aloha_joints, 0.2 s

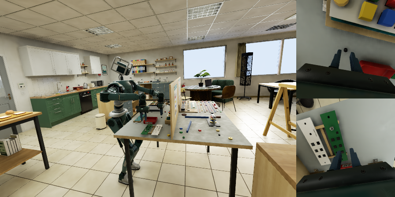R joints 90 76 -97 112 -93 83 -54, 396 -365 93, 0 0 -100, -100 0 0, 26. L joints 72 1 -79 68 -111 93 -116, 495 -44 46, 0 0 -100, 0 -100 0, 28. Torso joints 413. Base. Camera 774 -1420 492, -29 94 -19, 96 28 -7
[1.257, 0.025, -1.371, 1.184, -1.937, 1.623, -2.025, 0.25, 1.577, 1.329, -1.701, 1.962, -1.619, 1.453, -0.935, 0.24, 0.413, 0.000, 0.000, 0.000]

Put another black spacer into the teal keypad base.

[1.250, 0.026, -1.376, 1.182, -1.941, 1.614, -2.026, 0.25, 1.578, 1.329, -1.702, 1.963, -1.619, 1.453, -0.934, 0.24, 0.413, 0.000, 0.000, 0.000]
